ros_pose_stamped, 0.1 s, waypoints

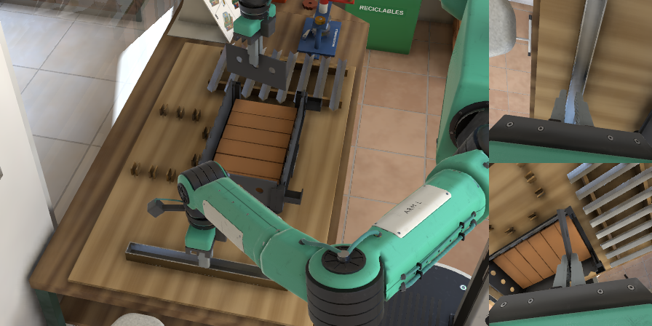R 581 -94 208, -5 1 -100, -26 -97 0, 4. L 538 387 68, 0 0 -100, 8 -100 0, 15. Base. Camera 252 1129 1121, 19 -68 -71, -96 -29 2
right_pose: {position: {x: 0.5810, y: -0.0935, z: 0.2085}, orientation: {x: -0.991, y: 0.129, z: 0.026, w: 0.002}}
right_gripper: {position: 0.0039}
left_pose: {position: {x: 0.5377, y: 0.3871, z: 0.0679}, orientation: {x: 0.999, y: 0.041, z: 0.001, w: 0.001}}
left_gripper: {position: 0.0149}
base: {forward: 0.0000, left: 0.0000, turn_left: 0.000}

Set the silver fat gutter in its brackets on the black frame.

right_pose: {position: {x: 0.5690, y: -0.1114, z: 0.2093}, orientation: {x: -0.998, y: 0.050, z: 0.030, w: 0.003}}
right_gripper: {position: 0.0000}
left_pose: {position: {x: 0.5373, y: 0.3868, z: 0.0682}, orientation: {x: 0.999, y: 0.043, z: -0.002, w: 0.003}}
base: {forward: 0.0004, left: 0.0006, turn_left: -0.001}
